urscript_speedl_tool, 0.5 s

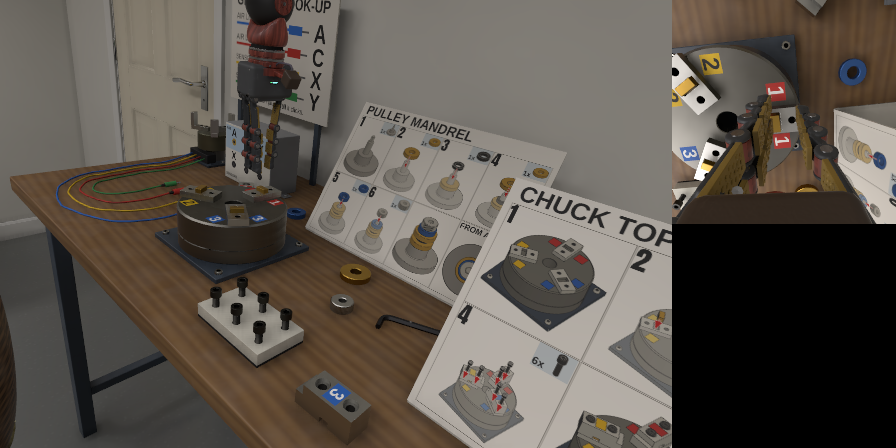R -118 254 844, -1 100 2, 73 -1 68, 24. Camera 408, 5 41 91, 99 -11 0

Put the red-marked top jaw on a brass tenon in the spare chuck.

speedl(in_tool([0.220, 0.088, -0.050, -0.07, 0.13, 0.77]), a=5)
rq_move(150)
